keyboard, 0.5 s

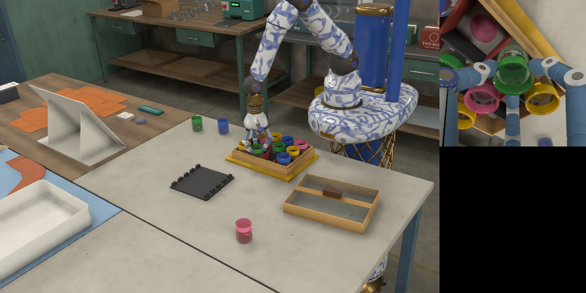R 78 816 1493, 0 100 0, -91 1 41, 40, tips 0 -27 146, 25 14 146, -25 14 146. Base. Camera 887, -4 47 88, 100 8 0

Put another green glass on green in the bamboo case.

> f2 z9 thumb 0 -25 9 index 31 17 14 middle -29 17 14
